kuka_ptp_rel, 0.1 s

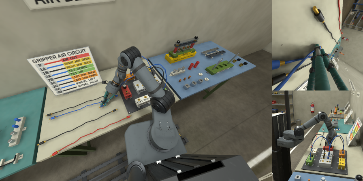R joints 15 -48 50 107 57 60 43, 407 345 21, -38 64 -67, -92 -16 37, 20. Torso joints 736. Base. Head -13 55. Camera 10 152 710, 56 -13 -82, -22 -98 0

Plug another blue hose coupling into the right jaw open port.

PTP_REL {A1 0.04, A2 -0.03, A3 -0.05, A4 0.07, A5 0.03, A6 0.00, A7 -0.05}
GRIP(0.0)
